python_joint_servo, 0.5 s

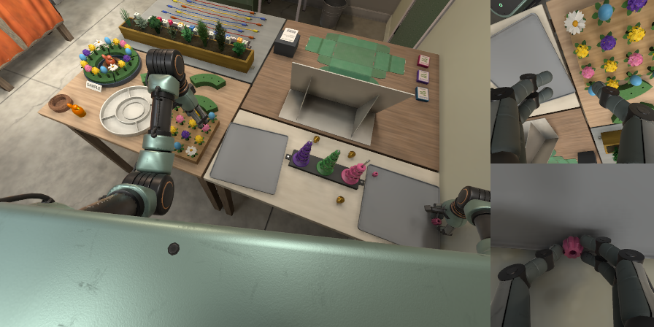R joints 2 45 50 33 -59 -15, 332 -697 26, -3 -30 -95, 99 -11 0, 22, tips 0 -21 146, 12 18 147, -12 18 147. L joints 26 2 91 6 -111 -124, 557 230 229, 9 -7 -99, 59 81 -1, 50, tips 0 34 146, 12 -33 147, -12 -33 147. Torso joints 875. Base. Camera 115 5 815, 43 5 -90, 10 -99 0
right.servo_j([0.041, 0.792, 0.874, 0.577, -1.034, -0.268])
right.gripper.move(0.022)
right.move_thumb(0.000, -0.021, 0.146)
right.move_index(0.012, 0.018, 0.147)
right.move_middle(-0.012, 0.018, 0.147)
left.servo_j([0.452, 0.030, 1.580, 0.109, -1.939, -2.170])
left.gripper.move(0.050)
left.move_thumb(0.000, 0.034, 0.146)
left.move_index(0.012, -0.033, 0.147)
left.move_middle(-0.012, -0.033, 0.147)
torso.move(0.875)
base.move(0.000, 0.000, 0.000)

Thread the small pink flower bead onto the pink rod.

right.servo_j([-0.073, 0.866, 1.092, 0.638, -1.125, -0.164])
right.gripper.move(0.003)
right.move_thumb(0.000, -0.010, 0.142)
right.move_index(0.012, 0.011, 0.144)
right.move_middle(-0.012, 0.010, 0.144)
left.servo_j([0.452, 0.031, 1.581, 0.110, -1.939, -2.170])
left.move_index(0.012, -0.032, 0.147)
left.move_middle(-0.012, -0.032, 0.146)
